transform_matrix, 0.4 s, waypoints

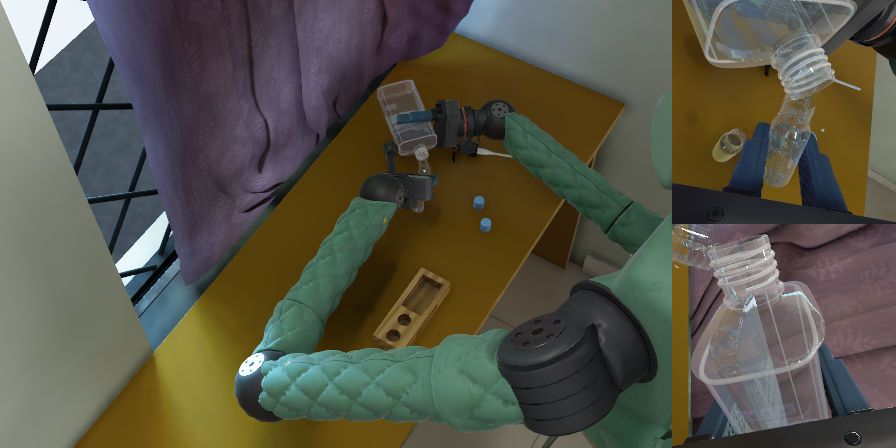R 853 -104 204, 52 85 1, -5 2 100, 49. L 744 -85 146, 24 -76 -61, -81 -51 30, 24. Base. Camera -255 763 1860, 49 -30 -82, -58 -81 -5
right matrix: -0.851 -0.049 0.523 0.853 0.523 0.017 0.852 -0.104 -0.050 0.999 0.011 0.204; gripper: 0.049
left matrix: 0.537 -0.807 0.243 0.744 -0.417 -0.506 -0.755 -0.085 0.733 0.304 -0.609 0.146; gripper: 0.024
base: 0.000 0.000 0.000

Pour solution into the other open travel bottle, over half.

right matrix: -0.854 -0.040 0.519 0.852 0.519 0.015 0.855 -0.104 -0.041 0.999 0.008 0.203; gripper: 0.040
left matrix: 0.535 -0.808 0.246 0.745 -0.415 -0.505 -0.757 -0.085 0.736 0.303 -0.605 0.147; gripper: 0.000
